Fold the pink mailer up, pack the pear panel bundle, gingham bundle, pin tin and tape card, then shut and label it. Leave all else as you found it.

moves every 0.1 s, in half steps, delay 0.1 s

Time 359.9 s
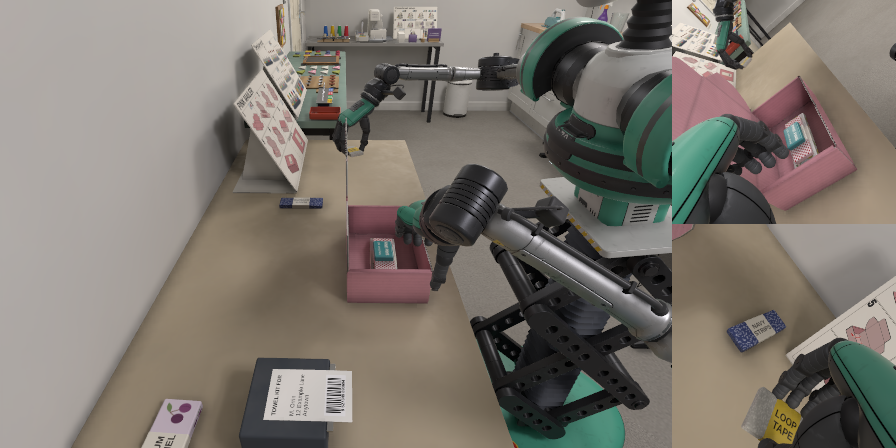C533 R514604516499600500410500457035t515520624i522570626m505570625r487566621l473565610e615560549 L536589369500599517501517401072t515497624i521410625m504410625r487409622l472408608e604574306

R549498434498464499500
R549498434498464499500
R547500434498464499500
R541500431498464499500r500498500
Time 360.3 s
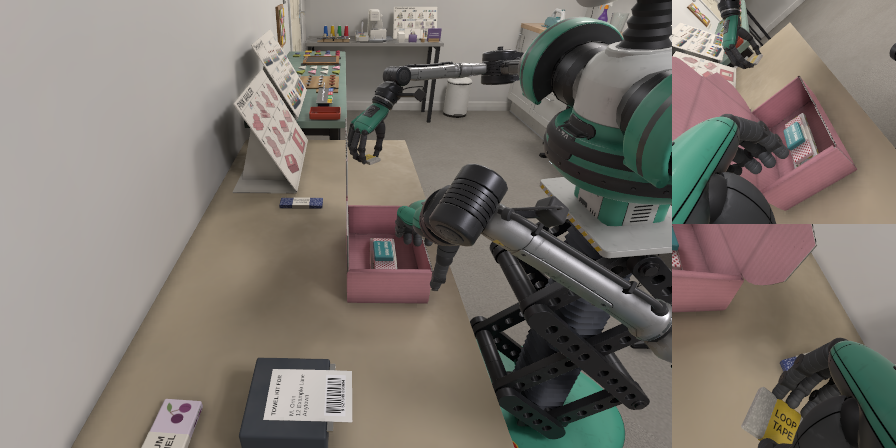C533 R524604502500600500425500434035t515520624i522570626m505570625r487566621l473565610e618556550 L536589369500599517501517401072t515497624i521410625m504410625r487409622l472408608e604574306

R532500422498466499500
R521500413500468500500
R511498406500468500500
R502498397498468499500r501497499
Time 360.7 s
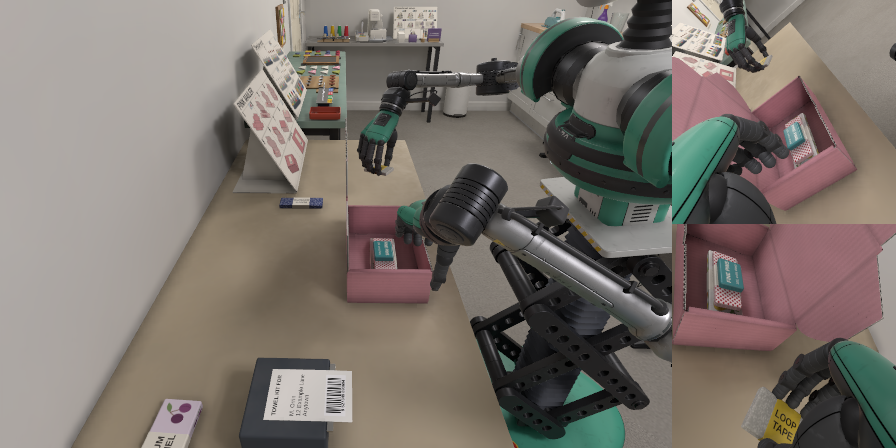C533 R530604484500600500443500418035t515520624i522570626m505570625r487566621l473565610e615563548 L536589369500599517501517401072t515497624i521410625m504410625r487409622l472408608e604574306

R497500393498470499500
R496500392500470500500
R497500393500470500500
R497500393500470500500
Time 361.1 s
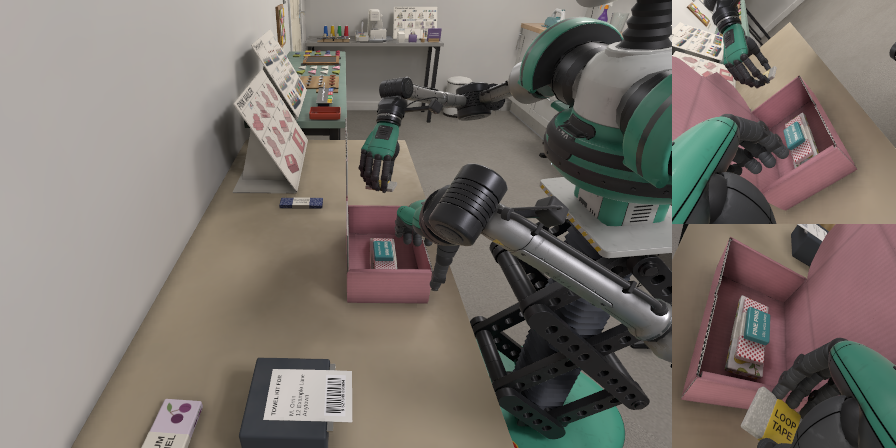C533 R529604462500600500464500407035t516520624i522570626m505570625r488565621l473565610e600577537 L536589369500599517501517401072t515497624i521410625m504410625r487409622l472408608e604574306

R497500395497472501500
R497498395497472501500
R497500395499470502500
R495500394499470502500
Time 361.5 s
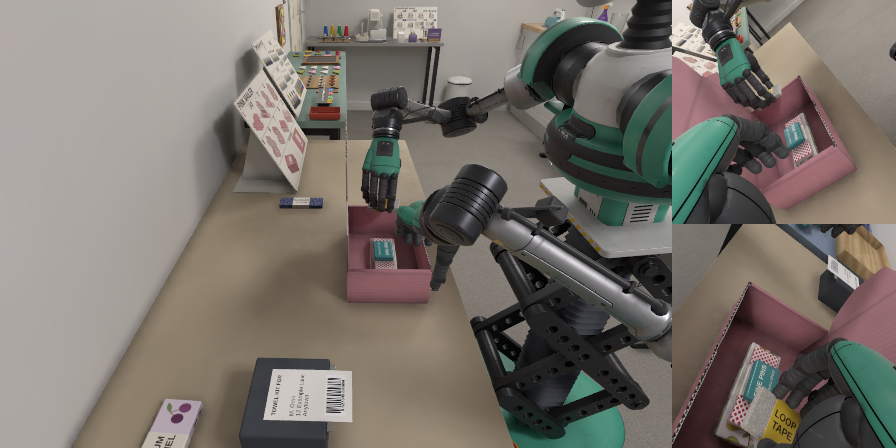C533 R529604439501600500485500401035t516520624i522570626m505570625r488565621l473565610e585583522 L536589369500599517501517401072t515497624i521410625m504410625r487409622l472408608e604574306

R497500417500478500500
R501498461
hold
R501498503497500501500
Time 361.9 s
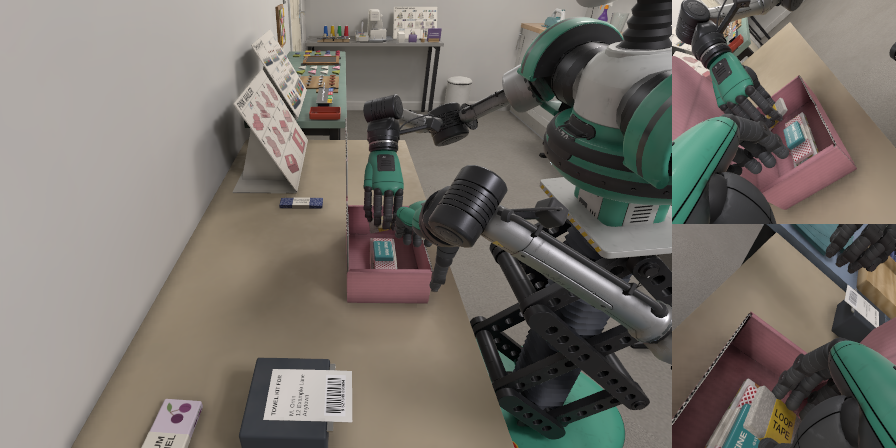C533 R528604425501600501498501400033t515521624i522570626m505568624r488563621l473565610e575584509 L536589368500599517501517401072t515497624i521410625m504410625r487409622l472408608e604574306

hold
hold
R497528496
R495554496
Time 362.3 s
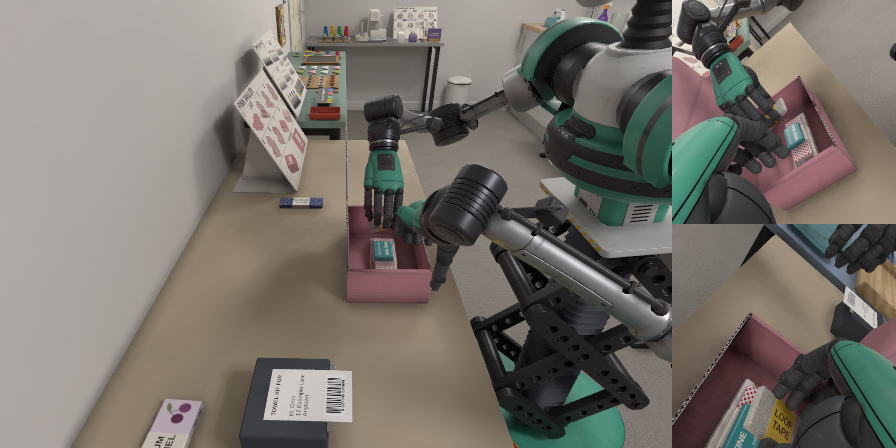C533 R528605425500600500498500400033t515521624i522570626m505568624r488563621l473565610e576584509 L536589369500599517501517401072t515497624i521410625m504410625r487409622l472408608e604574306

R497560496
R499552497
R498542499
R498532499
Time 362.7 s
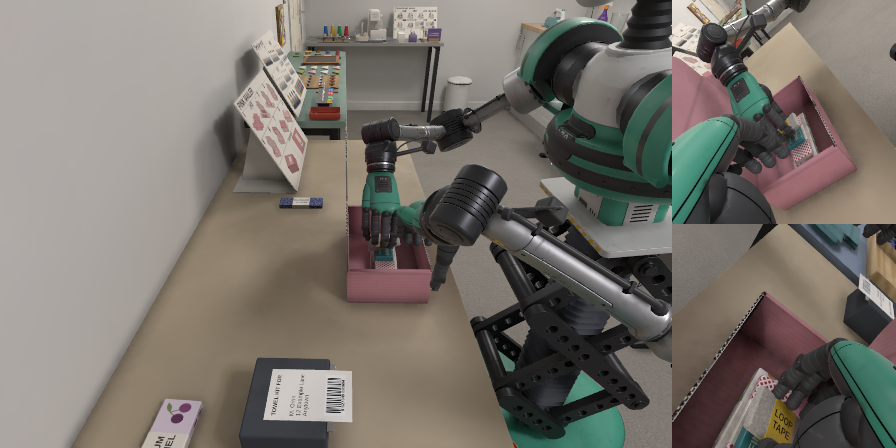C533 R527617424501600500498500400033t515521624i522570626m505568624r488563621l473565610e578588508 L536589369500599517501517401072t515497624i521410625m504410625r487409622l472408608e604574306

R500518500
Rt502518496m499492498r499500500l500499500
hold
hold
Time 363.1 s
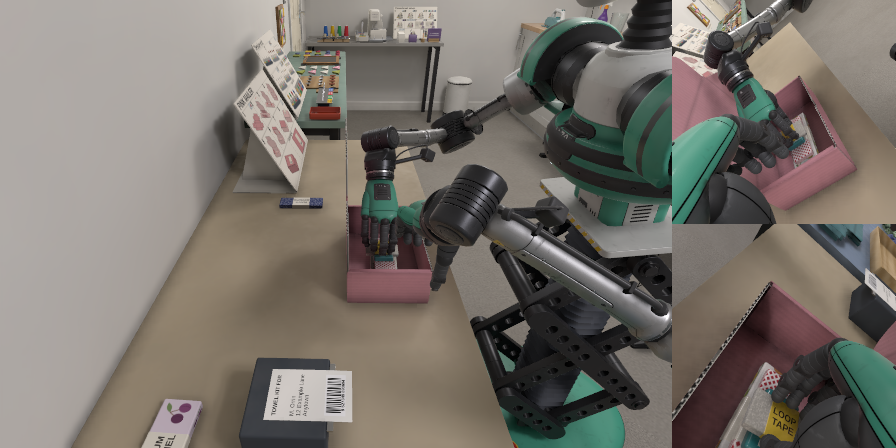C533 R527620424500600500498500400030t515524624i521567625m504570625r488563621l473564610e580589508 L536589369500599517501517401072t515497624i521410625m504410625r487409622l472408608e604574306

hold
Rt501509499i500494499m500496499 L496544509
Rt500501500i501500500m500501500 L491580518
Rt500499500i500501500r500501500l500501500 L493562514
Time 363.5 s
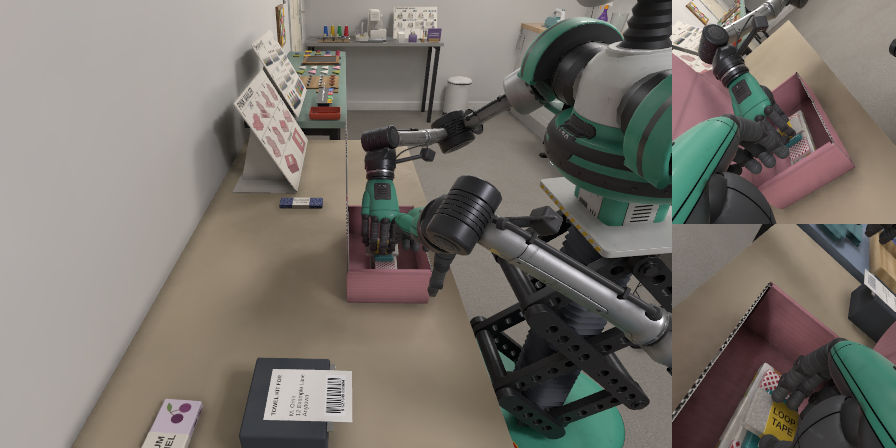C533 R527620424500600500498500400030t515523624i521567626m503569626r487563621l473564610e580589508 L535595370500599517501517401072t515497624i521410625m504410625r487409622l472408608e605575306

Rt500498500i500502500m500502500r500502500l500502500
Rt500498500i500502500m500502500r500503500l500503500
R502492501t500497500i500503500m500503500r500504500l500504500
R500458500497500501500t500492500i500511500m500508500r500512501l500511500 L500500500
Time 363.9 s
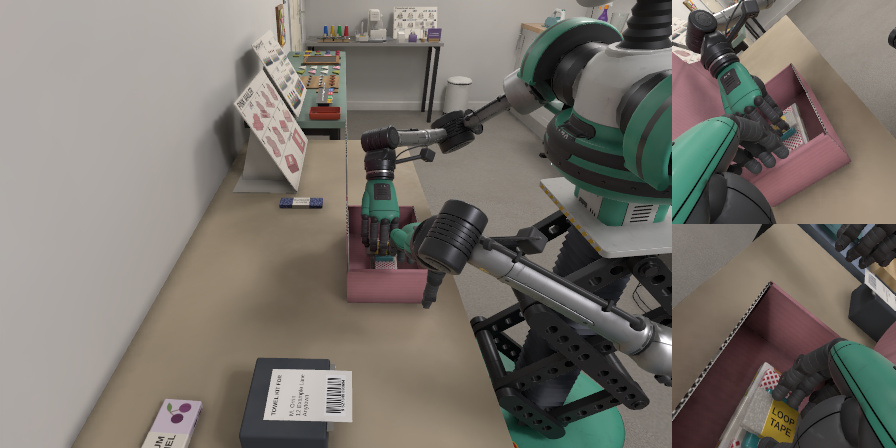C533 R527620424500600500498500400034t515521624i522569626m503572626r487565621l473566610e580589508 L535600371500599517501517401072t515497624i521410625m504410625r487409622l472408608e605578308

R500424504496502500500i499514500m500508500r500512501l500515500
R502418519494502499500i499509500r500512501l500514500
R506434538494502499500
R512458563493502501500i500499499
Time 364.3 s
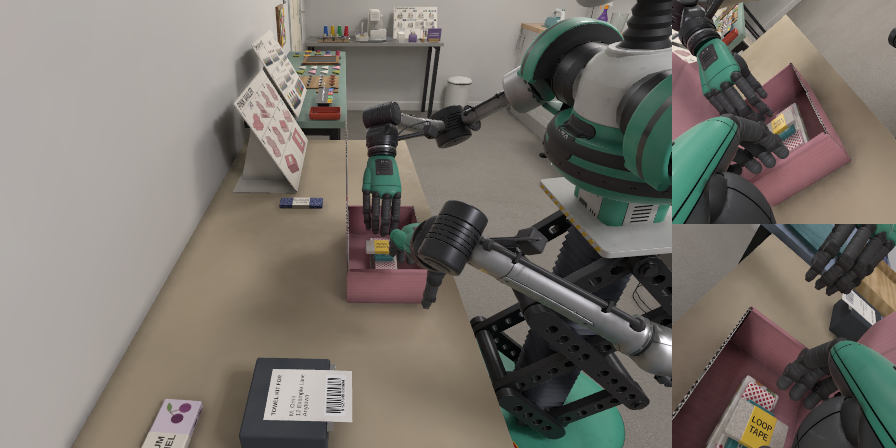C533 R527606426500600496497496400052t515514624i521582626m503580626r487579622l473582610e578586510 L535600371500599517501517401072t515497624i521410625m504410625r487409622l472408608e605578308

R515480585494500499500i500499500m501500500
R517492596494500499500
R517496601494502499500
R517498601494502499500e562476569
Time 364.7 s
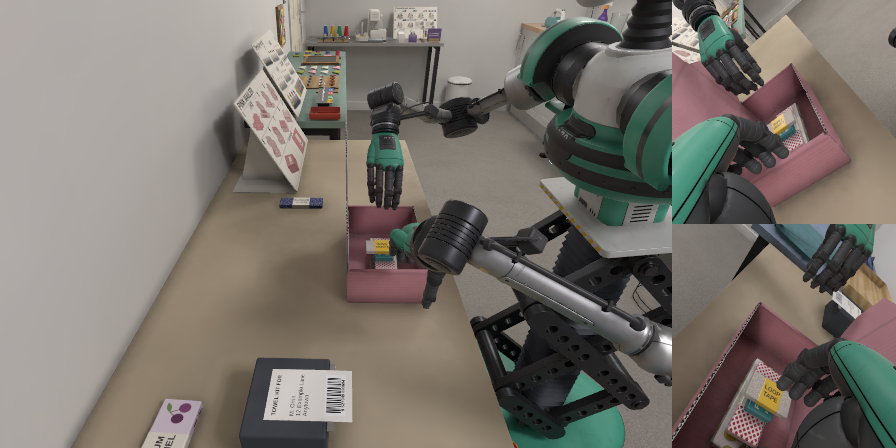C533 R531601444499600491496491401052t515513624i521581626m504580626r487581622l473583610e586584522 L535600371500599517501517401072t515497624i521410625m504410625r487409622l472408608e605578308

R517496601494502499500
R517496601494502499500
R518498602494500499500
R517498601494500499500
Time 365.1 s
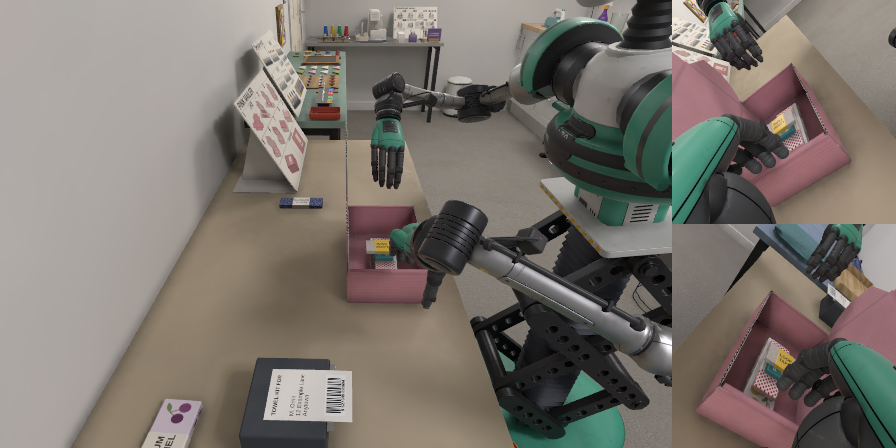C533 R535600468498599485495485401052t515513624i521581626m504580626r487581622l473583610e604576539 L535600371500599517501517401072t515497624i521410625m504410625r487409622l472408608e605578308

R516496594495502497500
R509498560
hold
hold
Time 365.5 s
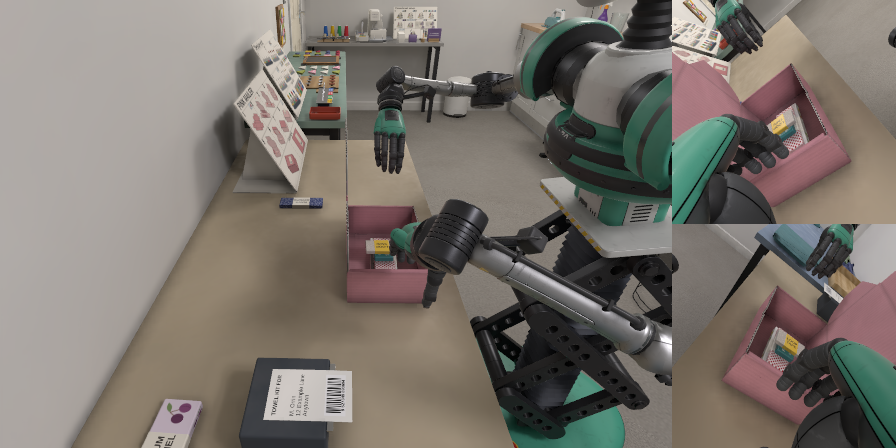C533 R537600481499598482494482402052t515513624i521581626m504580626r487581622l473583610e612571544 L535600371500599517501517401072t515497624i521410625m504410625r487409622l472408608e605578308

hold
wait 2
R502500501
R502502501 L500498500
hold
